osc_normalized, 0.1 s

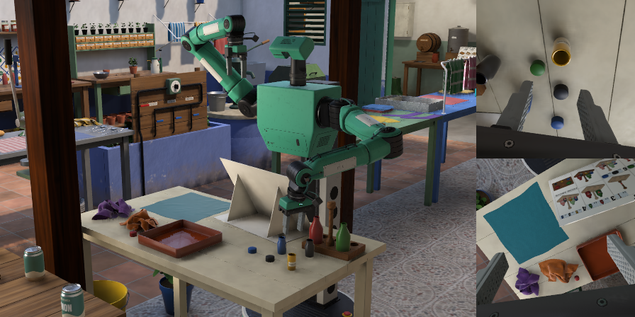R 304 -133 621, -4 0 -100, 30 96 -1, 110. L 616 423 150, -6 -17 -98, 96 -26 -1, 50. Base. Camera 2198 1655 887, -71 -67 -24, -68 73 -1

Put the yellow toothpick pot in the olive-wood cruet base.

[0.000, 0.000, 0.000, 0.000, 0.000, 0.000, -1.00, 0.010, 0.004, -0.086, -0.010, 0.003, -0.105, 0.09, 0.000, 0.000, 0.000]
